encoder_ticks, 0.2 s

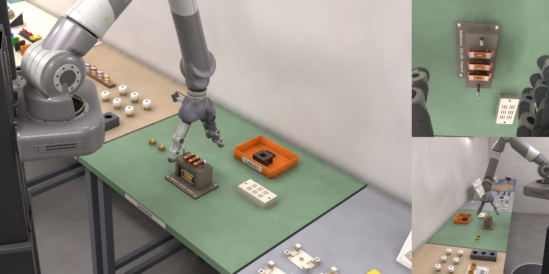R joints -27 44 1 118 -8 21 -4, 464 210 140, 0 0 -100, 88 48 0, 152, tips 0 -92 176, 30 91 178, 0 90 178, -30 87 181. Torso joints 964. Base. Camera 62 -1297 1123, 24 82 -52, 97 -25 4
1741,2552,2056,3391,1963,2281,2003,152,0,-92,176,30,91,178,0,90,178,-30,87,181,964,0,0,2048

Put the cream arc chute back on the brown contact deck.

1748,2533,2058,3392,1957,2301,1993,152,0,-91,176,30,88,178,0,88,178,-30,89,178,964,0,0,2048
